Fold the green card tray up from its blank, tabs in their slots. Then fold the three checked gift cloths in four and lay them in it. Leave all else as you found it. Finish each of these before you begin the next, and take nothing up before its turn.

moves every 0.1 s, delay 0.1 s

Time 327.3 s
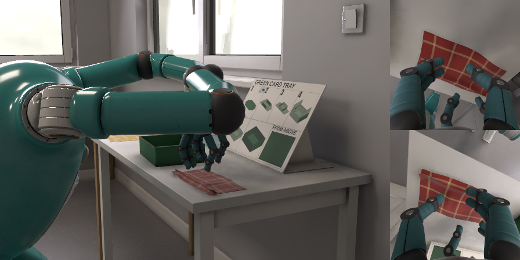C510 R504581548502600502425501566040t500471645i512528646m488528647e515536475 L512583572498600498575501434041t500530645i512472646m488472647e461516627

R496507509500513500500 L508507493500514500500
R496506509501513500500 L508506493500513500500
R496507508501512500500 L508506494499512500500
R496507507500511500500 L507506495499511500500
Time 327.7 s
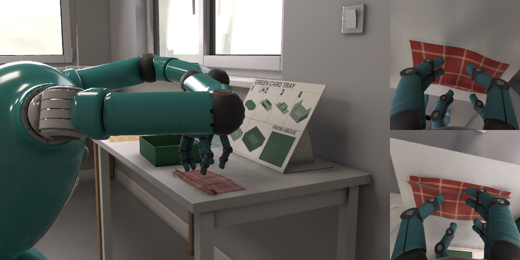C510 R502584552503600502439500580040t500471645i512528646m488528647e516537478 L516586569497600498561500421041t500530645i512472646m488472647e463519623

R497506507500510499500 L506506495500510500500
R497504506500509499500 L505505496500509500500
R497503505500508500500 L504504496500507500500
L503502498500504500500
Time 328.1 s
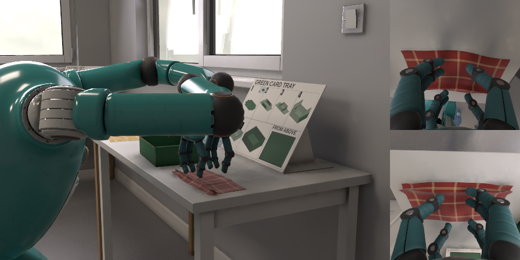C510 R501586555504600502452501588040t500471645i512528646m488528647e516538482 L518589567497600498548500413041t500530645i512472646m488472647e465521619

R500501501
hold
hold
R500501500 L500501500
R500505500 L500505500
